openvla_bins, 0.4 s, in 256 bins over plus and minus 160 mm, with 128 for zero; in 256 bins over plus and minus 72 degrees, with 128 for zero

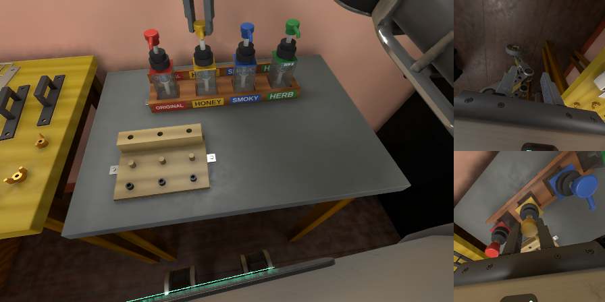R -55 -265 440, 0 56 83, 95 25 -17, 27. L -525 255 154, 17 52 84, -20 -81 55, 45. Base. Head -11 56. Camera 1212, 0 -56 -83

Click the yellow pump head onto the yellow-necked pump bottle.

129 130 131 128 128 128 0 128 128 128 128 128 128 104 128 128 128 128 128
